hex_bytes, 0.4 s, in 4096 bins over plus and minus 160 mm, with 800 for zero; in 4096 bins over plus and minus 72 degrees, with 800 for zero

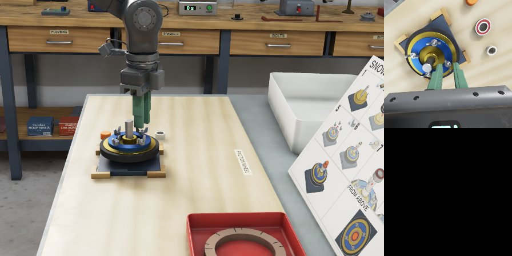R -94 399 1039, 0 100 0, 34 0 94, 20. Base. Camera 500, 1 37 93, 100 -4 0

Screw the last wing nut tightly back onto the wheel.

80A7FE8CD800800800D14800800800
